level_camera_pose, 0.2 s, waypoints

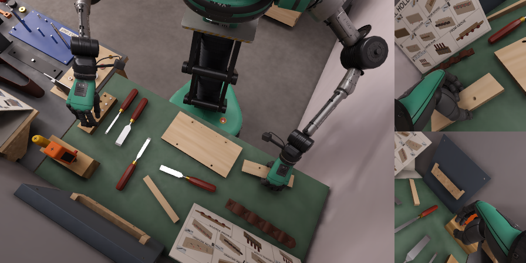R -304 710 286, -4 97 -25, -16 -26 -95, 15, tips 15 32 124, 24 62 125, 7 62 126, -10 40 66, -21 39 59. L 294 895 130, -6 100 2, 35 0 94, 33, tips 15 0 124, 21 -56 122, 5 -39 109, -13 -56 118, -28 -80 109. Base. Camera 1732, 3 94 33, 100 -4 0
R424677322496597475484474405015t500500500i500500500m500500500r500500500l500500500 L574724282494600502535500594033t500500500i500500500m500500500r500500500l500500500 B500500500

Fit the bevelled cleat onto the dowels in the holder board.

Rt500500501i500501500r499500500 L574721282494600502535500594017t500489501i500505498m500496503r501503499
